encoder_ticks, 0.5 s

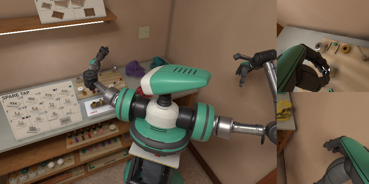R joints 51 109 11 112 113 -97 24, 331 -370 388, 0 0 -100, 100 0 0, 96, tips 15 -12 123, 21 106 124, 4 106 125, -13 107 122, -28 104 102. L joints 132 74 -119 70 60 -95 88, 478 664 147, 0 -1 -100, 13 -99 1, 9, tips 15 -34 124, 24 -58 125, 6 -60 125, -10 -43 56, -22 -42 51. Torso joints 209. Base. Camera -539 -53 920, 72 23 -66, 31 -95 0
2634,3285,2172,3323,3337,943,2326,96,15,-12,123,21,106,124,4,106,125,-13,107,122,-28,104,102,3547,2887,699,2839,2733,965,3046,9,15,-34,124,24,-58,125,6,-60,125,-10,-43,56,-22,-42,51,209,0,0,2048

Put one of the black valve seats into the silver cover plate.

2616,3295,2181,3323,3342,953,2328,96,15,-12,123,21,106,124,4,106,125,-13,107,122,-28,104,102,3541,2882,698,2827,2738,973,3042,0,16,-44,121,23,-53,124,6,-55,123,-10,-43,56,-21,-41,52,209,-41,-51,2151
